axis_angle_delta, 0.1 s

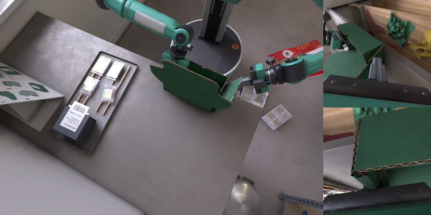R 617 -39 803, 58 -7 -81, 11 99 -1, 9. L 547 232 834, 33 -78 -53, 32 62 -72, 0. Base. Camera 967 138 1588, -26 -19 -95, -41 91 -7

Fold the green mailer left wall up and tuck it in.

right position: 0.1 0.1 -0.4; rotation: -0.31 -0.92 0.25 1.4; gripper: 0.0
left position: 2.2 1.1 1.1; rotation: -0.40 0.25 0.88 17.4; gripper: 0.0
base: 0.0 0.0 0.0
